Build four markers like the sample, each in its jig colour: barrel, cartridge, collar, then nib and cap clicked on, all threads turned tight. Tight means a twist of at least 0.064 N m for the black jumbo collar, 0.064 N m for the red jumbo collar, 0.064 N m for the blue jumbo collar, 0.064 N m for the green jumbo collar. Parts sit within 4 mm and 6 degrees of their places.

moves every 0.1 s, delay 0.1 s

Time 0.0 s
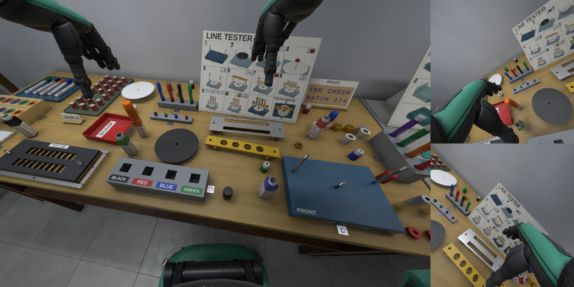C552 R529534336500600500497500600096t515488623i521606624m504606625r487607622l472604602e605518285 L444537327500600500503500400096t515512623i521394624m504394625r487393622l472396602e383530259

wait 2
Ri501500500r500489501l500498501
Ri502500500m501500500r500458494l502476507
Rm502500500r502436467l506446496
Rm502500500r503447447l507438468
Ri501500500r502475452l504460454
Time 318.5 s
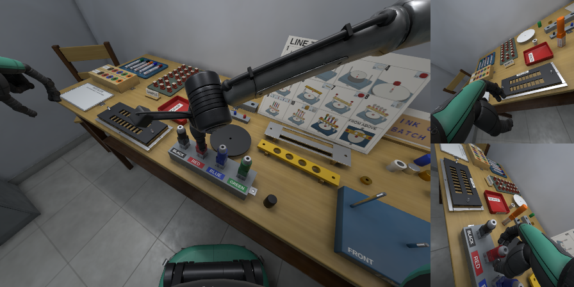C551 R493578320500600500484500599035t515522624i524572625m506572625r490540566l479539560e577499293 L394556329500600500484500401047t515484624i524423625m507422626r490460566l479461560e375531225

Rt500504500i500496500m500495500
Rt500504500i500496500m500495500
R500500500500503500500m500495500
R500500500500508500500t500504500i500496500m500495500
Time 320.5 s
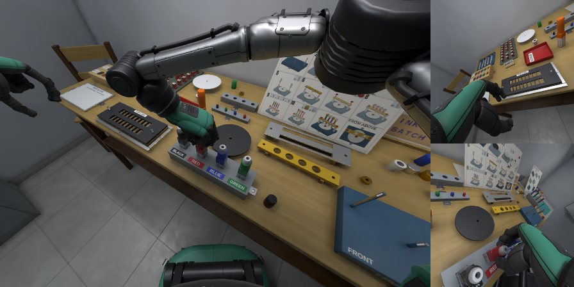C551 R493577319500600500600500500019t512529624i524563625m506563625r491541558l479540553e545510298 L394555329500600500484500401047t515484624i524423625m507422626r490460566l479461560e375531225

Rt500499500i500501500m500501500r500500501l500499501 L516500506t500490500
Rt500499500i500501500m500501500l500499501 L527501511t500495500i500505500m500506500
R501499500t500498500i500502500m500502500 L536501516499501500500t500496500i500505500m500506500
R501492500t500498500i500502500m500502500 L543501519i500502500m500502500
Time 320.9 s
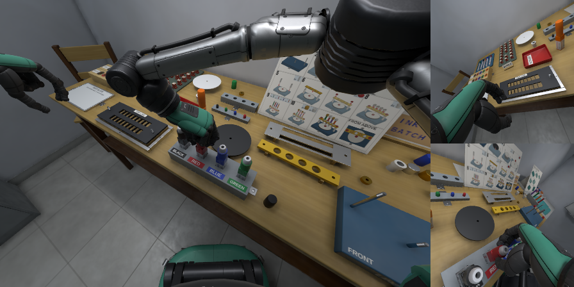C551 R493577319500600500600500500022t512527624i524564625m506565626r491541558l478540553e545510298 L401556332500600500484500401033t515476625i524428625m506428626r490460566l479461560e375530229

R501483500t501495500i500505500m500506500l501500501 L546501520500501500500t501484496i499508498m500507497r500499498l500499498
R503475499500499500500t502490500i500511500m500511499r500499504l501499502 L548501520501501500500t500498499i500502499m500502499r500499500l500499500
R508472498500496500500i500511500m500511499l500499505e509478493 L548501520501501500500t501487496i499508498m500508497r500500499l500500498
R520479496500491500500t502494500e519466488 L548501520t499507502i500498501m500498502r500500501l500500501
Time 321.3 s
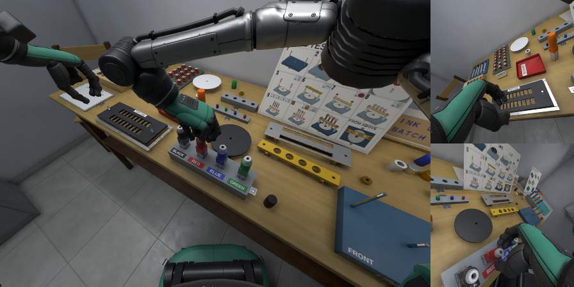C551 R493571319500600500600500501033t513522624i524569625m506570626r491541559l479539553e546507298 L420557340500600500482500402017t516467623i523434624m506435624r490460565l479460559e377526242

R532489492500486500500r499500502l500500503e529464486 L548502520500501500500
R538494491499483500500r499500502l501500502e535465483 L549501521l500500501
R540496492499482500500t501499500e538472482 L549502521500501500500m500498500
R540496494499482500500r500500502l500500502e539476480 L548502520501501500500
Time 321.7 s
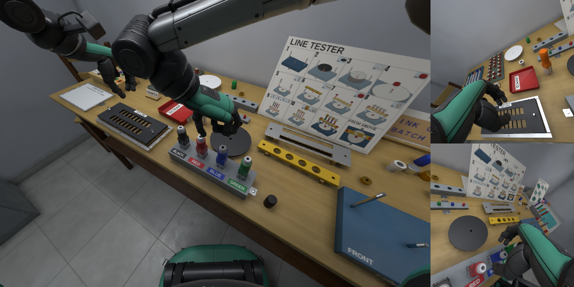C551 R505565316500600500598500520046t514516624i524577625m506578625r490540563l479539558e558493292 L441558350500600499480499402025t515473624i523433625m506433626r490460566l479461559e384522259

R540496496500482500500r500500502e540481479 L548501521501501500500
R540495496500482500500r500500502e544489480 L548500521501501500500
R540496496499483500500e548498481 L548501520501501500500
R540496499500483500500e552508482 L548502520500501500500
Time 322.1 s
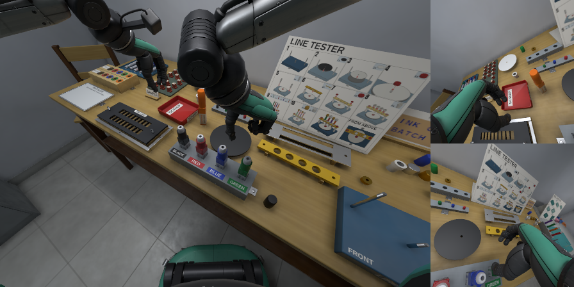C551 R520563314499600500590500543047t515516624i524577625m506578625r490540565l478539560e577485283 L460558357500600500479499402026t515474625i523433625m506433625r490460566l479461559e396519275

R540496500500482500500 L548502521500502500500
R540496502500482499500 L548501521
R539496502500482499500 L548501520
R538496503500482500500e553537470 L548502520501501500500
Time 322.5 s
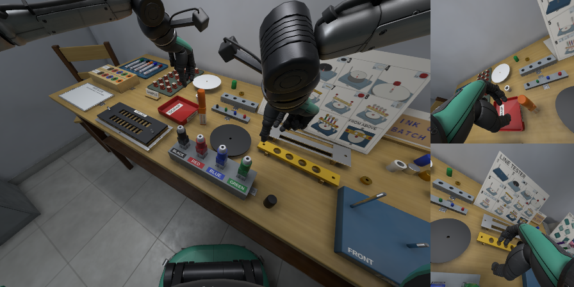C551 R538562314499600500576501565047t515516624i524577625m506578625r490540566l478539560e600490273 L481559366500600499477499403026t515474625i523433625m506433625r490460566l479461559e413517288

R538496505500482500500e552549469 L547505520
R539497507500483500500e545550464 L540517518501501499500
R539496508501483500500e535548460 L531531514501501499500
R538496509501482500500e527548459 L523543511501501500500
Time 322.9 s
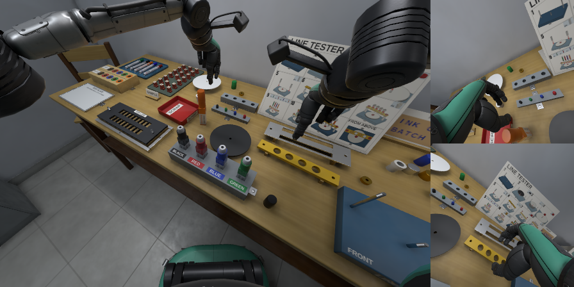C551 R557560317499600499553501585047t515516624i524577625m506578625r490540566l478539560e621508259 L503563376500600499475499403026t515474625i523433625m506433625r490460566l479461559e432519296

R538496511500482499500 L519546510501501500500
R538496512500482499500 L516544508
R537496514501482500500 L514540507501501500500
R537496515501482500500 L509530505
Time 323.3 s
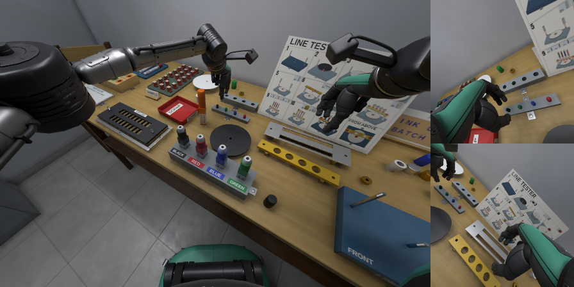C551 R574559322500600499529501596047t515516624i524577625m506578625r490540566l478539560e631526243 L513582380500600499474499403026t515474625i523433625m506433625r490460566l479461559e443529298

R537496516500482500500 L505520502e508507500
R536496516500482500500 L502510501
R535496517501482500500 L500505501
R532497517501484499500
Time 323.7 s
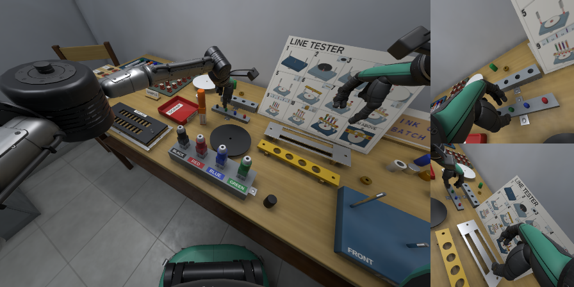C551 R588557328499600499505501600047t515516624i524577625m506578625r490540566l478539560e632534235 L516591382500600500473500404026t515474625i523433625m506433625r490460566l479461559e448533299

R528497516500485499500
R521497513500488500500
R515498509501492500500
R508499505
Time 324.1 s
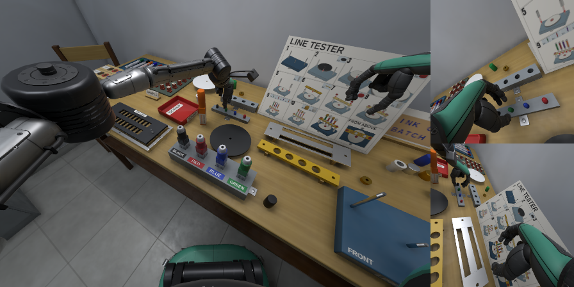C551 R602556336499600499480501598047t515516624i524577625m506578625r490540566l478539560e632533236 L516592382500600500473500404026t515474625i523433625m506433625r490460566l479461559e448533299

hold
hold
hold
L500507500
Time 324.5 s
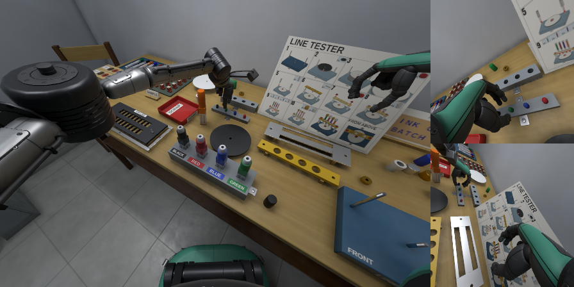C551 R604556337500600500477500597047t515516624i524577625m506578625r490540566l478539560e632532236 L516592382500600500473500404026t515474625i523433625m506433625r490460566l479461559e448533299

L501514500
L501517499
L500515499
L499509500
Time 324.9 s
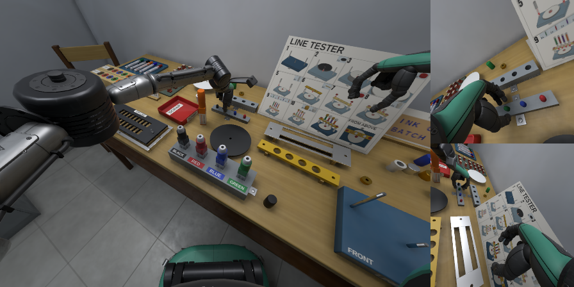C551 R604556337500600500477500597047t515516624i524577625m506578625r490540566l478539560e632532236 L516597382500600500473500404026t515474625i523433625m506433625r490460566l479461559e449536299

hold
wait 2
Lt500494500i500504500m500505500
hold
Lt500494500i500504500
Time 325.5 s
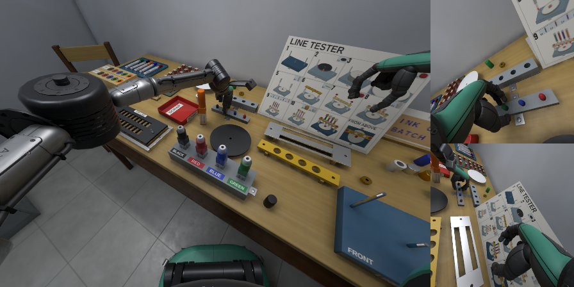C551 R604556337500600500477500597047t515516624i524577625m506578625r490540566l478539560e632532236 L516599382500600500473500404025t515473625i524433625m506433625r490460566l479461559e449537298

Lt500495500i500504500m500505500
Lt500495500i500504500m500505500
Lt500495500i500504500
Lt500495500i500505500m500505500
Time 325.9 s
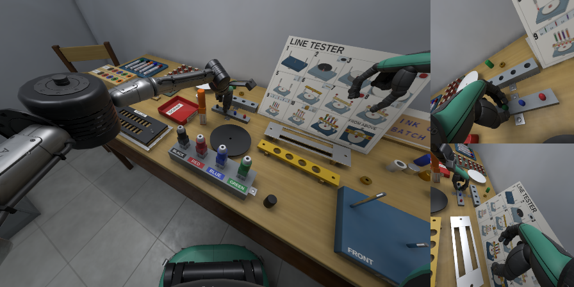C551 R604556337500600500477500597047t515516624i524577625m506578625r490540566l478539560e632532236 L516599382500600500473500404011t515466625i524439625m506440625r490460566l479461559e449537298

Lt500495500i500505500m500505500
Lt500500499i500503500m500505500
Lt500496498i500501499m500501499
Lt501491497i499503499m500502498r500500499l500500499
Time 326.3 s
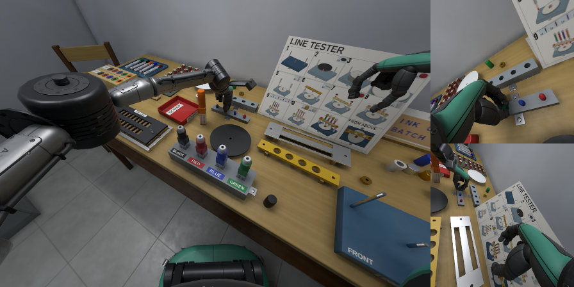C551 R604556337500600500477500597047t515516624i524577625m506578625r490540566l478539560e632532236 L516599382500600500473500404005t515463625i524442626m506444626r490460566l479461559e449537298

Lt501485495i499504498m500503497r500500497l501500497
Lt501489497m500503498
Lt501491497m500504498r500500497
L500495500i499506498r500500497l501500498
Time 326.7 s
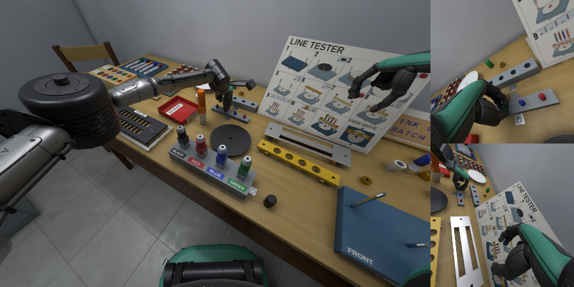C551 R604556337500600500477500597047t515516624i524577625m506578625r490540566l478539560e632532236 L516599382500600500473500404003t515461624i524442625m506444625r490460563l479461557e449537298

L500487499l500500498
L501477494
L502468486t501491497r500500497l500500498
L502464476l500499498e480476499
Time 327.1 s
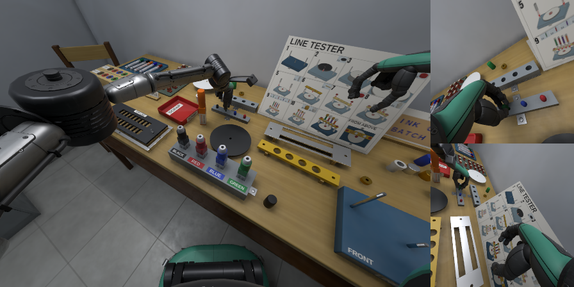C551 R604556337500600500477500597047t515516624i524577625m506578625r490540566l478539560e632532236 L516594381500600500473500404003t515461624i524442625m506444625r490460561l479461555e447535298

L502462467t502490497i498506498m500505498l500499498e477473498
L503465460t502488496i498507498m499506498r500499498l500499498e477476496
L504470454e478480495
L505475451e481482494
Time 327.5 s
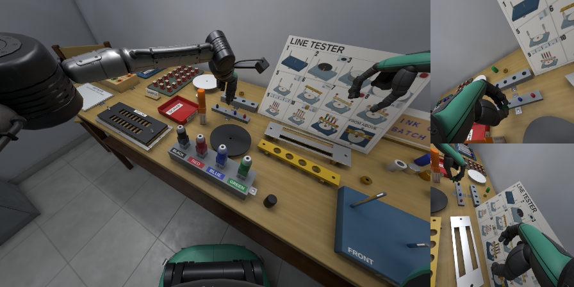C551 R604556337500600500477500597047t515516624i524577625m506578625r490540566l478539560e632532236 L517579368500600501473501404003t515461624i524442625m506444625r490460558l479460553e438524298

L505482448r499499499l500499499e483485494
L505485447e486485494
L505488447e490488495
L505486447i499508497r500498499e492487495
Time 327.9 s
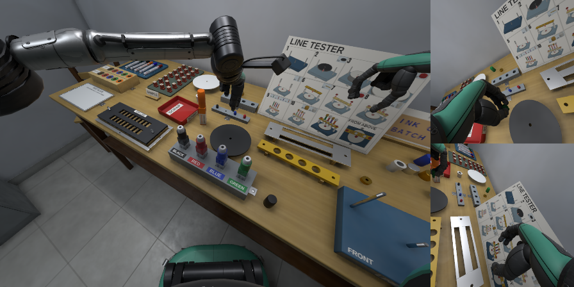C551 R604556337500600500477500597047t515516624i524577625m506578625r490540566l478539560e632532236 L519571349500600501473501404002t515461624i523442626m505445625r490459557l478459551e430517295

L505487446e496488496
L505488446e500489497
L505488446e503487497
L505492448e506487498
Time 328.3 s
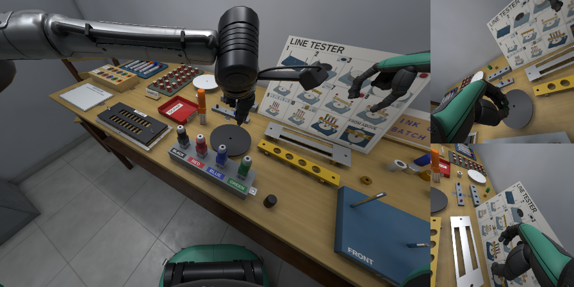C551 R604556337500600500477500597047t515516624i524577625m506578625r490540566l478539560e632532236 L521564323500600501473501404002t515461624i524442625m505446625r490457556l478458551e428512293

L505495451
L504500461
L503504476
L501506487t501488496m501502498
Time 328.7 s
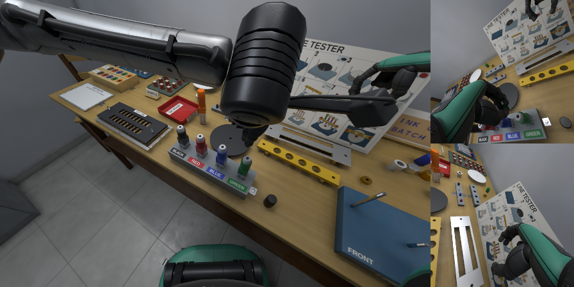C551 R604555337500600500477500597047t515516624i524577625m506578625r490540566l478539560e632532236 L523562303500600501473501404002t515461624i524442625m505446625r490457556l478458551e431508292

L500505494
L500502497
hold
hold
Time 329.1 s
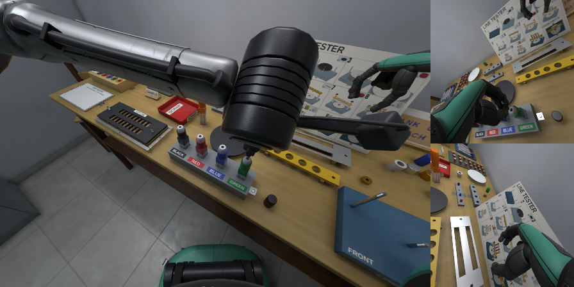C551 R604555337500600500477500597047t515516624i524577625m506578625r490540566l478539560e632532236 L523564299500600500473500404002t515460624i524442625m506445624r490457556l478458551e432508293

hold
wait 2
L499503500500500496500
L498505500499500493500
L497506500499500493500
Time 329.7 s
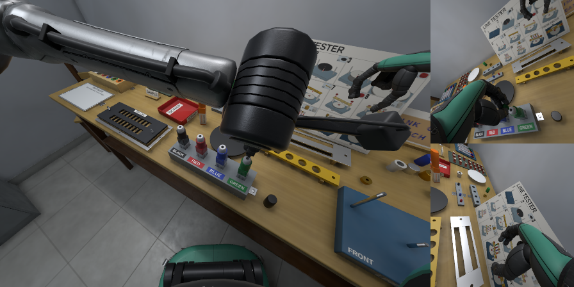C551 R604556337500600500477500597047t515516624i524577625m506578625r490540566l478539560e632532236 L523564299502600500473500404002t515460624i524442625m506445624r490457556l478458551e431509293

L498506499499500495500
L500505500t502490497i497509497
L500504500
L500504500
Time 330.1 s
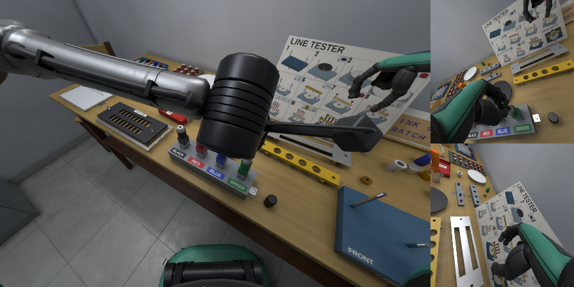C551 R604555337500600500477500597047t515516624i524577625m506578625r490540566l478539560e632532236 L523567299510600498473501404002t515460624i524442625m506445624r490457556l478458551e427512293

L500504500
L500504500t502493497i499508497m500501500
L500504500
L500504499t502493498
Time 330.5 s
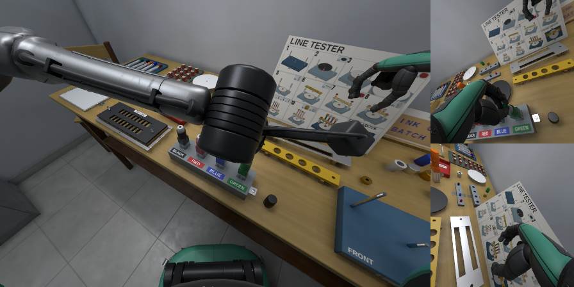C551 R604555337500600500477500597047t515516624i524577625m506578625r490540566l478539560e632532236 L523569299509600498473501404002t515460624i524441626m506445624r490457556l478458551e427513293

hold
hold
L500501500t502490497
Lt502489496i498508497m500502499
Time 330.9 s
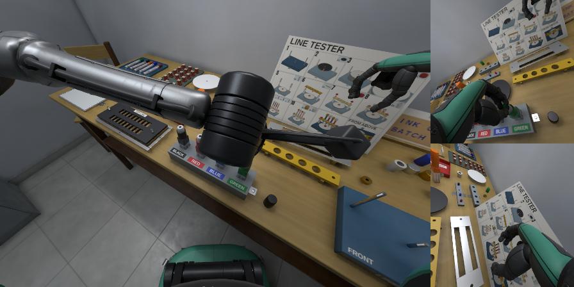C551 R604555337500600500477500597047t515516624i524577625m506578625r490540566l478539560e632532236 L523570299510600499473501404002t515461624i524442625m506445624r490457556l478458551e427514293

Lt503488496i498509497
Lt502491497i498507497
Lt501497499i499502499m500501500
Lt500501500i500499500m500499500
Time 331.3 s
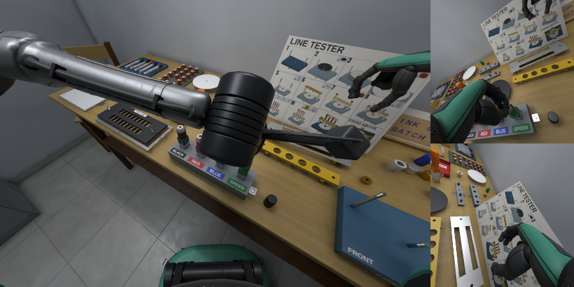C551 R604555337500600500477500597047t515516624i524577625m506578625r490540566l478539560e632532236 L523570299510600499473501404002t515460624i525442625m506445624r490457556l478458551e427514293

Lt500502500i500499500m500498500
Lt500502500i500498500m500497500
Lt500503500i500498500m500496501
Lt500507500i500495500m500493501r500501501l500501501
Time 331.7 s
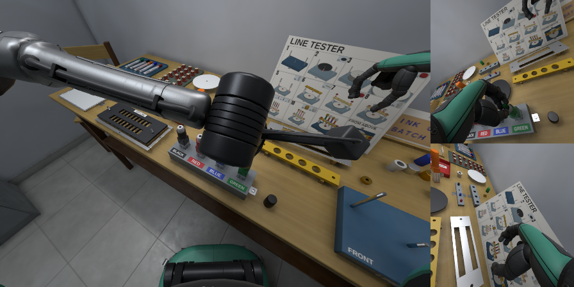C551 R604555337500600500477500597047t515516624i524577625m506578625r490540566l478539560e632532236 L523570299509600498473501404006t515462624i525440625m506444624r490457556l478458551e427514293

Lt500511500i499491500m500489501r500501502l500500503
Lt500509500i499494500m500492500r500502506l500501503
Li499497500m500495500r500501504l501502506
Lr500501507
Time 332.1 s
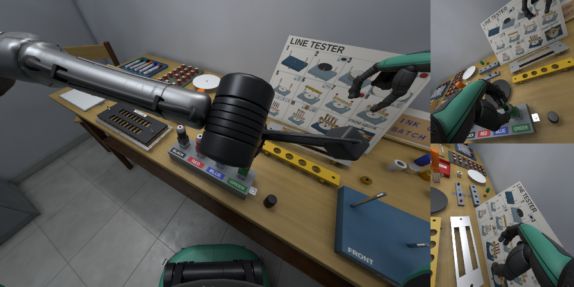C551 R604555337500600500477500597047t515516624i524577625m506578625r490540566l478539560e632532236 L523570299509600498473501404021t515470624i524433625m506435625r490458557l478459553e427514293

Lr500501505l500500503
L500498500l500500502
L500493500501500503500l500500502
L501488501501500505500r500500501e508488499
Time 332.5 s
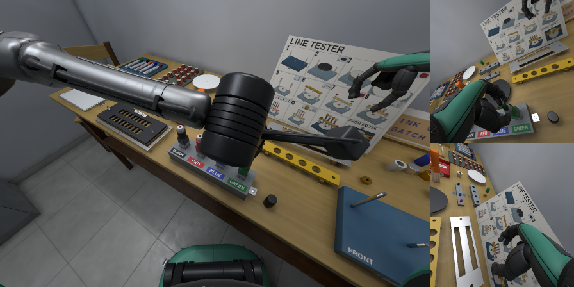C551 R604555337500600500477500597047t515516624i524577625m506578625r490540566l478539560e632532236 L523570299509600498473501404026t515474624i524432625m506433625r490460565l478460558e427514293

L503485505501500506500e511484498
L505486509501500506500e511487500
L505492511
L504498511500500501500
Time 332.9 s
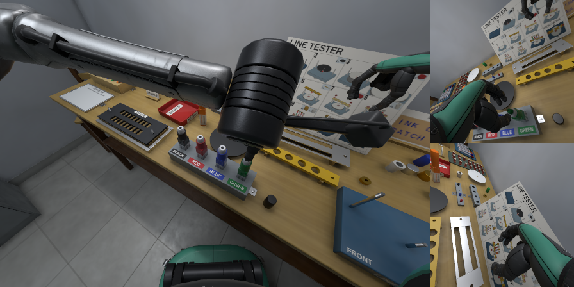C551 R604556337500600500477500597047t515516624i524577625m506578625r490540566l478539560e632532236 L524565302501600500473500404026t515474624i524432625m506433625r490460566l478461560e432509293

L503500508
L502501504
hold
L500499500
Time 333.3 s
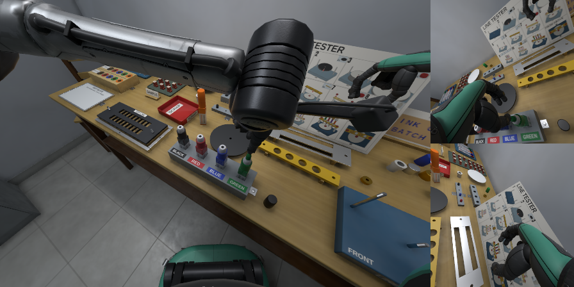C551 R604555337500600500477500597047t515516624i524577625m506578625r490540566l478539560e632532236 L525564305500600500473500404026t515474624i524432625m506433625r490460566l478461560e433509293

hold
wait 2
L500502500
L500504500
L500506500
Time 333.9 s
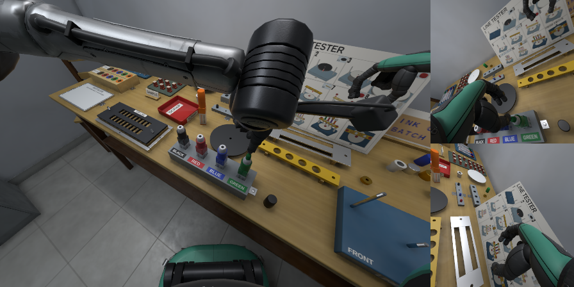C551 R604556337500600500477500597047t515516624i524577625m506578625r490540566l478539560e632532236 L525564305500600500473500404026t515474624i524432625m506433625r490460566l478461560e433509293

L500507500
L500508500
L499510500
L499512500
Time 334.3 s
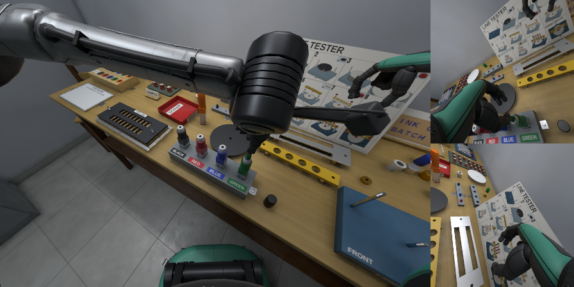C551 R604555337500600500477500597047t515516624i524577625m506578625r490540566l478539560e632532236 L526566305501600500473500404025t515473624i524432625m506433625r490460566l478461560e433510294

L499512501t501502501
L499512501t501503501
Lt501504502
Lt502504502
hold
L499511501t502505502
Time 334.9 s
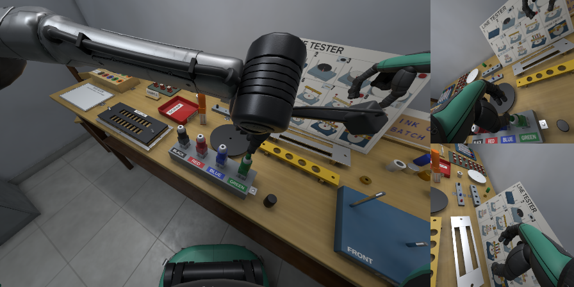C551 R604556337500600500477500597047t515516624i524577625m506578625r490540566l478539560e632532237 L526566306501600500473500404025t514472624i524432625m506433625r490460566l478461560e433510294

L499504501
L499495503t502505502
L499488514
L500485527t501500500e496496498
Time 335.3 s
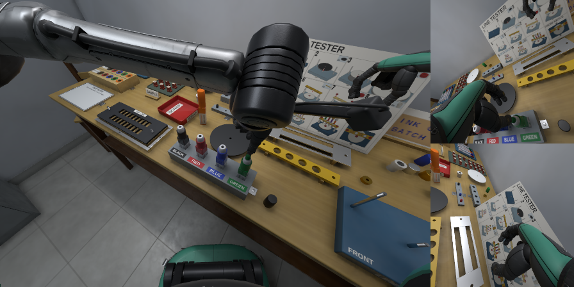C551 R604556337500600500477500597047t515516624i524577625m506578625r490540566l478539560e632532236 L525564306500600499473499404029t516477626i524432625m506433625r490460566l478461560e433510294

L500495539t499497499e499502500
L500508547e500510503
L500516551e501513504
L500520551e505515505
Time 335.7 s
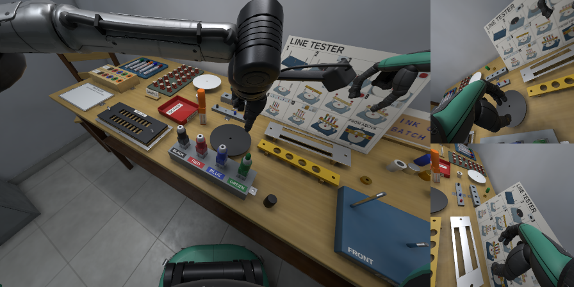C551 R604555337500600500477500597047t515516624i524577625m506578625r490540566l478539560e632532236 L526563321500600500473500404027t516474625i524432625m506433625r490460566l478461560e432511294

L500520549e507515505
L500521549e509515505
L500521549e512516505
L500523549e515518505
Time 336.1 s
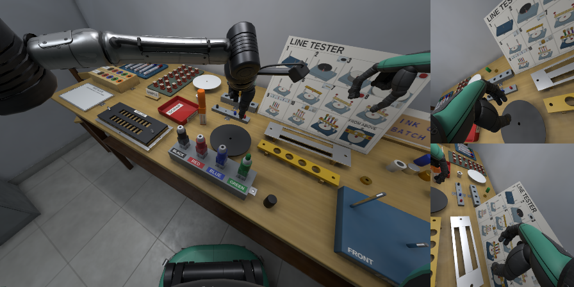C551 R604556337500600500477500597047t515516624i524577625m506578625r490540566l478539560e632532236 L525572343500600500473500404027t515474625i524432625m506433625r490460566l478461560e435517296

L500524548e519518505
L500525546e522519504
L500525542e523520503
L500524536e524520502
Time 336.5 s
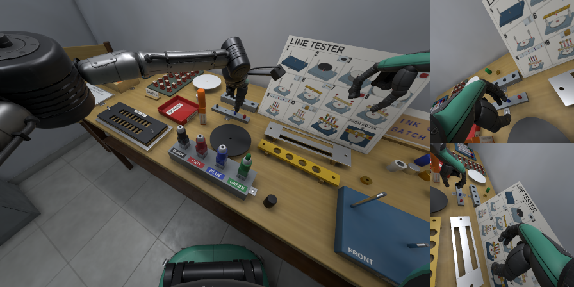C551 R604555337500600500477500597047t515516624i524577625m506578625r490540566l478539560e632532236 L525584366500600499473499404027t515474625i524432625m506433625r490460566l478461560e444525298

L500520524e517515500
L500514513
L500509506
L500505503
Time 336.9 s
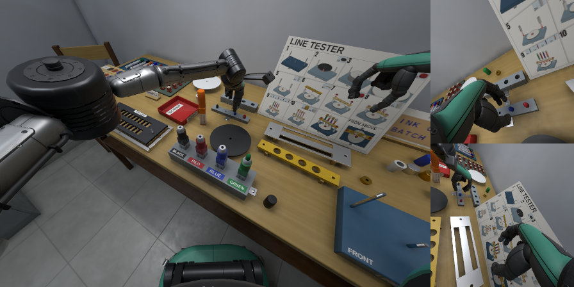C551 R604556337500600500477500597047t515516624i524577625m506578625r490540566l478539560e632532236 L525591375500600500473500404027t515474625i524432625m506433625r490460566l478461560e451532299

L501501501500500500500
hold
hold
L500500499
hold
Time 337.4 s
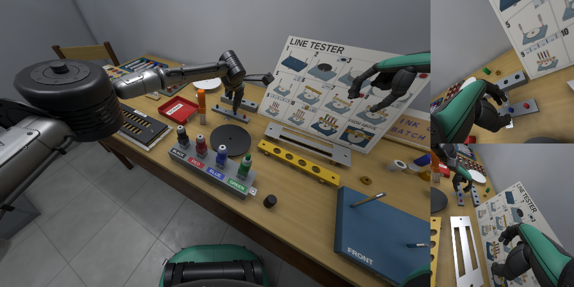C551 R604556337500600500477500597047t515516624i524577625m506578625r490540566l478539560e632532236 L525592376500600500473500404027t515474625i524432625m506433625r490460566l478461560e452533299

hold
hold
L500507500
L500515500
L501517499
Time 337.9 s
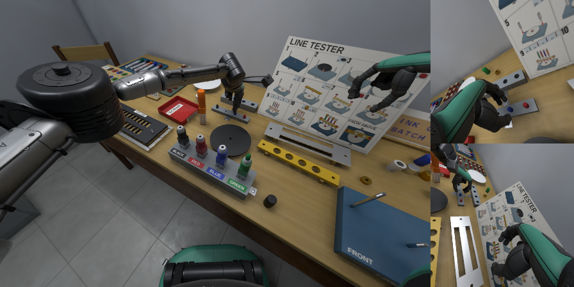C551 R604556337500600500477500597047t515516624i524577625m506578625r490540566l478539560e632532236 L525594376500600500473500404027t515474625i524432625m506433625r490460566l478461560e452533299

L501514499
L500509500
hold
hold
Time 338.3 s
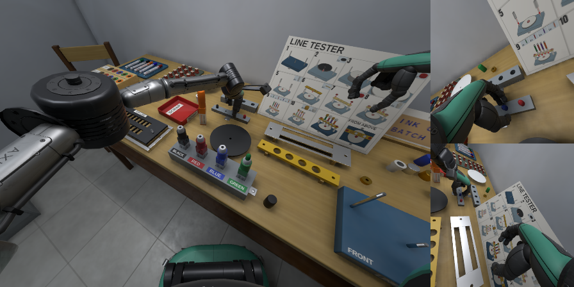C551 R604556337500600500477500597047t515516624i524577625m506578625r490540566l478539560e632532236 L526600376500600500473500404027t515474625i524432625m506433625r490460566l478461560e453537298

hold
Lt500494500i500505500m500504500
hold
Lt500494500i500505500m500504500
Lt500494500i500505500m500504500
Lt500495500i500505500m500504500
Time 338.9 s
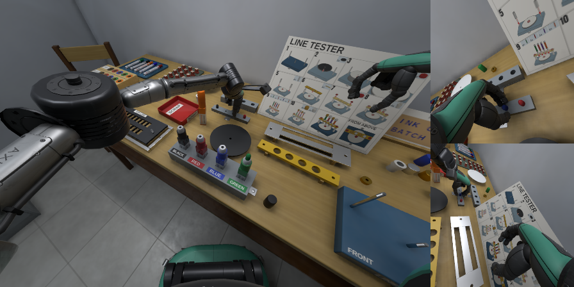C551 R604556337500600500477500597047t515516624i524577625m506578625r490540566l478539560e632532236 L526599376500600500473500404017t515468625i524437625m506436625r490460566l478461560e453537298

Lt500495500i500505500m500504500
Lt500495500i500505500m500504501
Lt500495500i500505500m500504501
Lt500499500i500501500m500505500
